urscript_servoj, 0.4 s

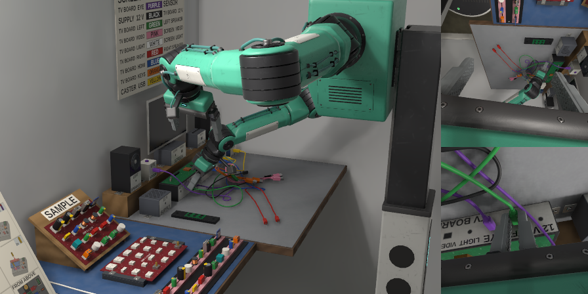R joints 31 34 -64 89 18 -58 60, 604 -188 45, 51 2 -86, 0 100 3, 11. L joints 44 91 -52 133 108 -63 -61, 375 308 390, 3 -51 -86, 99 -11 9, 110. Torso joints 849. Base. Camera -227 1705 803, 34 -89 -29, -93 -36 1
servoj([0.5393, 0.5867, -1.1166, 1.5578, 0.3091, -1.0208, 1.0416]) # right
rq_move(230) # right
servoj([0.7745, 1.5809, -0.9019, 2.3289, 1.8936, -1.1034, -1.0639]) # left
rq_move(0) # left
set_torso([0.849])
set_base([0.000, 0.000, 0.0000])

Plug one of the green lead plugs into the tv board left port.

servoj([0.5500, 0.5653, -1.1111, 1.5076, 0.2881, -0.9829, 1.0347]) # right
rq_move(255) # right
servoj([0.7760, 1.5707, -0.9004, 2.3208, 1.8914, -1.1112, -1.0612]) # left
set_base([0.000, 0.000, 0.0001])
